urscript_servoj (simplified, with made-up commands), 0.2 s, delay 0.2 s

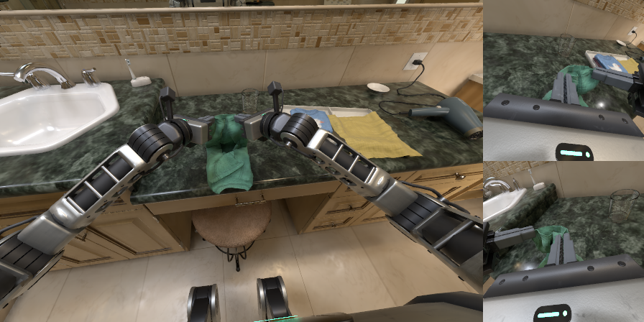R joints 37 32 -45 112 -155 44 29, 554 -48 142, 78 53 -32, 55 -83 -5, 4. L joints 37 30 -46 113 -164 49 36, 552 44 143, 82 -47 -32, -48 -87 5, 3. Torso joints 316. Base. Head -6 48. Camera 119 -8 433, 67 -7 -74, -10 -99 0
right: servoj([0.6488, 0.5656, -0.7842, 1.9462, -2.7088, 0.7765, 0.5075])
right: rq_move(246)
left: servoj([0.6396, 0.5232, -0.7979, 1.9723, -2.8551, 0.8583, 0.6269])
left: rq_move(249)
set_torso([0.316])
set_base([0.000, 0.000, 0.0000])
set_head([-0.1038, 0.8362])

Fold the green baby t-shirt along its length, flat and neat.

right: servoj([0.5142, 0.5810, -0.7695, 2.0533, -2.8308, 0.7274, 0.5437])
right: rq_move(242)
left: servoj([0.2267, 0.1452, -0.4006, 2.0780, -2.8611, 0.9208, 0.0490])
left: rq_move(242)
set_base([0.000, 0.000, -0.0001])
